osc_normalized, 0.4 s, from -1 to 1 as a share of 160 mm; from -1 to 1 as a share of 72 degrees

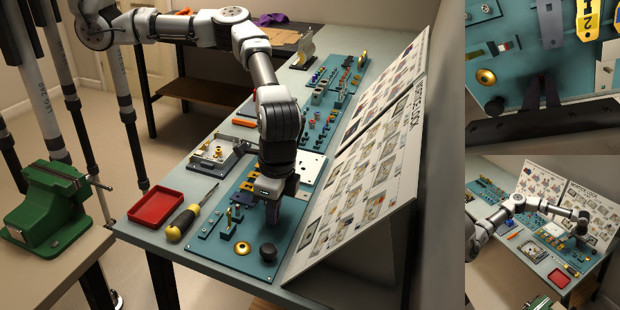R 812 -211 16, 0 0 -100, 2 100 0, 11. Camera 967 -723 529, -36 75 -56, 91 42 -2

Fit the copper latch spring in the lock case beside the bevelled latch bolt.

[0.000, 0.000, 0.000, 0.000, 0.000, 0.004, 1.00]
